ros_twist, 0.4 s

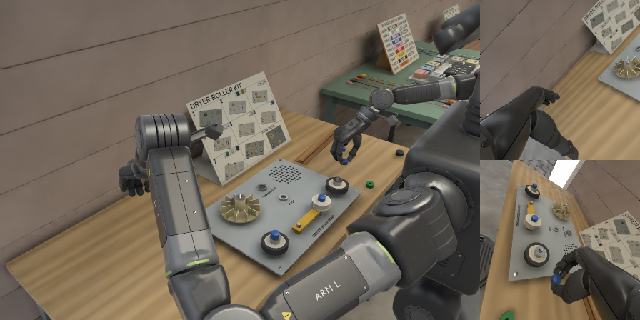R 366 -322 103, 0 0 -100, 58 81 0, 14, tips 15 31 124, 24 60 126, 6 60 125, -10 42 56, -22 42 51. L 437 379 305, 0 0 -100, -97 25 0, 96, tips 15 12 123, 21 -106 124, 4 -106 125, -13 -107 122, -28 -104 102. Base. Camera -80 734 774, 55 -65 -52, -76 -65 -1

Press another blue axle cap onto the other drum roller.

right_twist: {linear: {x: -0.041, y: 0.153, z: 0.009}, angular: {x: 0.00, y: -0.01, z: 0.27}}
right_gripper: {position: 0.000}
right_thumb: {thumb_x: 0.000, thumb_y: 0.000, thumb_z: 0.000}
right_index: {index_x: 0.000, index_y: 0.000, index_z: 0.000}
right_middle: {middle_x: 0.000, middle_y: 0.000, middle_z: 0.000}
right_ring: {ring_x: 0.000, ring_y: 0.000, ring_z: 0.000}
right_little: {little_x: 0.000, little_y: 0.000, little_z: 0.000}
left_twist: {linear: {x: 0.001, y: 0.001, z: -0.001}, angular: {x: 0.00, y: 0.00, z: 0.00}}
left_gripper: {position: 0.096}
left_thumb: {thumb_x: 0.000, thumb_y: 0.000, thumb_z: 0.000}
left_index: {index_x: 0.000, index_y: 0.000, index_z: 0.000}
left_middle: {middle_x: 0.000, middle_y: 0.000, middle_z: 0.000}
left_ring: {ring_x: 0.000, ring_y: 0.000, ring_z: 0.000}
left_little: {little_x: 0.000, little_y: 0.000, little_z: 0.000}
cmd_vel: {linear: {x: 0.000, y: 0.000}, angular: {z: 0.000}}
